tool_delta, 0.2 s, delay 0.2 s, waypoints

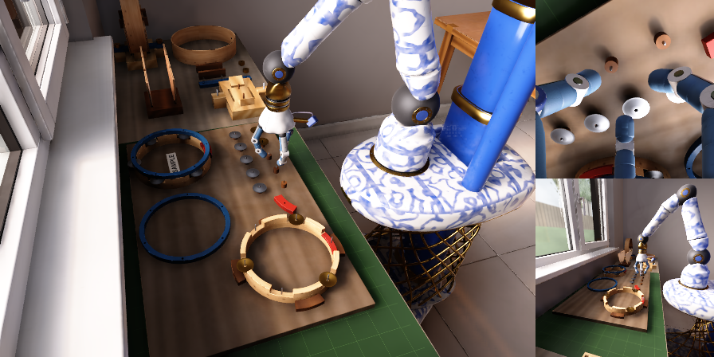R 31 663 843, 0 100 -1, -62 -1 -78, 46, tips 0 -31 147, 27 15 146, -27 16 147. Base. Camera 758, 1 67 75, 100 -1 0

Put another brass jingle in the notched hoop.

R421441507501500464499t500500500i499499500m500500500 B500500500
